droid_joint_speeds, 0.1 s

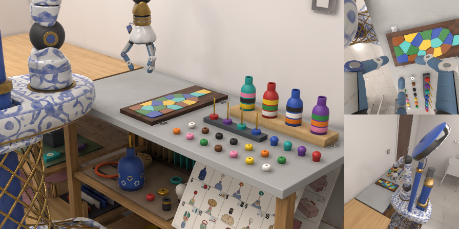R joints 20 4 -13 132 2 43 7, 324 -162 172, 1 0 -100, 76 -65 1, 64, tips 0 -40 142, 35 20 141, -34 20 142. Torso joints 518. Base. Camera -849 -1551 708, 64 68 -36, 73 -69 0

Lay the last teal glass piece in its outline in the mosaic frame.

[-0.01, -0.03, 0.00, -0.01, -0.01, 0.03, 0.02, 0.55, 0.000, 0.000, 0.000, 0.000, 0.000, 0.000, 0.000, 0.000, 0.000, 0.000, 0.000, 0.000, 0.00]
